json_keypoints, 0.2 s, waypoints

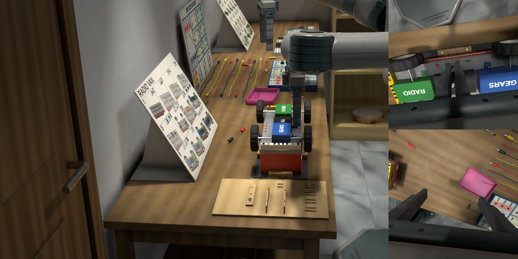R 489 -354 266, 0 0 -100, 6 -100 0, 124. L 442 77 111, 0 0 -100, 16 99 0, 8. Base. Camera 718 1789 760, 3 -93 -36, -100 -1 -6
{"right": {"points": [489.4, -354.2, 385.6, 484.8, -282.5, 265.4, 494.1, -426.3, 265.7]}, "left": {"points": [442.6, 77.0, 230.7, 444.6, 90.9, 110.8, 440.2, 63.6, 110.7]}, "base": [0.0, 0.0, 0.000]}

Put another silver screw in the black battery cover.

{"right": {"points": [489.3, -354.1, 385.6, 484.7, -282.4, 265.4, 494.1, -426.3, 265.8]}, "left": {"points": [442.3, 76.6, 226.2, 443.9, 86.9, 106.2, 440.5, 67.1, 106.1]}, "base": [0.1, -0.1, -0.001]}
